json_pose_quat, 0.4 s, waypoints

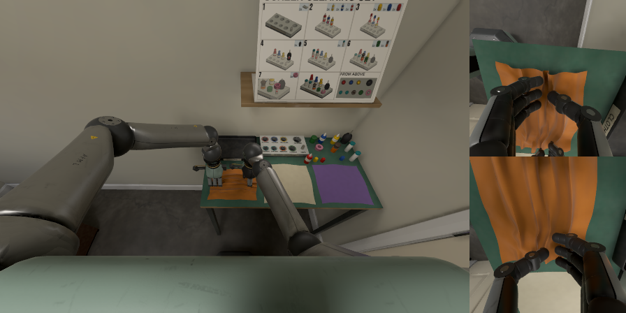R 522 -71 34, 2 -1 -100, 100 -1 2, 8, tips 0 -7 137, 23 16 144, 0 19 144, -23 19 144. L 520 92 33, -1 0 -100, 100 -1 -1, 8, tips 0 8 139, 23 -16 144, 0 -17 144, -23 -17 144. Base. Head 0 54. Camera 128 1 786, 58 0 -81, 0 -100 0
{"right": {"position": [0.522, -0.071, 0.034], "rotation": [0.009, 0.710, 0.704, 0.003], "gripper": 0.008, "thumb": [0.000, -0.007, 0.137], "index": [0.023, 0.016, 0.144], "middle": [0.000, 0.019, 0.144], "ring": [-0.023, 0.019, 0.144]}, "left": {"position": [0.520, 0.092, 0.033], "rotation": [0.004, -0.711, -0.703, 0.005], "gripper": 0.008, "thumb": [0.000, 0.008, 0.139], "index": [0.023, -0.016, 0.144], "middle": [0.000, -0.017, 0.144], "ring": [-0.023, -0.017, 0.144]}, "base": [0.000, 0.000, 0.000], "head": [0.001, 0.948]}

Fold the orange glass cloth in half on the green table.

{"right": {"position": [0.543, -0.070, 0.038], "rotation": [0.009, 0.710, 0.704, 0.002], "gripper": 0.028, "thumb": [0.000, -0.024, 0.145], "index": [0.023, 0.022, 0.146], "middle": [0.000, 0.022, 0.146], "ring": [-0.023, 0.022, 0.146]}, "left": {"position": [0.538, 0.092, 0.037], "rotation": [0.004, -0.711, -0.703, 0.006], "gripper": 0.028, "thumb": [0.000, 0.024, 0.145], "index": [0.023, -0.022, 0.146], "middle": [0.000, -0.022, 0.147], "ring": [-0.023, -0.023, 0.147]}}
